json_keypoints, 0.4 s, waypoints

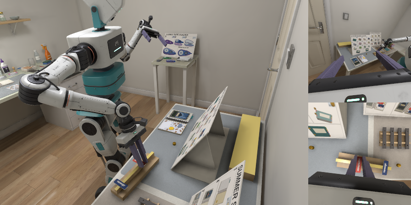R 389 -454 73, 29 -12 -95, -38 -93 0, 20. L 314 314 416, 55 -76 -36, -66 -65 37, 128. Base. Camera 605 -1026 704, -22 85 -49, 97 22 -6
{"right": {"points": [354.2, -440.0, 186.7, 396.2, -435.6, 72.6, 381.1, -472.7, 72.6]}, "left": {"points": [248.4, 405.0, 458.6, 264.8, 265.8, 443.5, 362.9, 362.0, 388.6]}, "base": [0.0, 0.0, 0.000]}

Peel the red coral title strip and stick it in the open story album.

{"right": {"points": [362.7, -385.5, 203.6, 401.1, -372.5, 89.3, 396.3, -408.1, 89.3]}, "left": {"points": [248.4, 405.1, 458.6, 264.9, 265.9, 443.4, 363.0, 362.2, 388.5]}, "base": [0.1, 0.0, 0.000]}
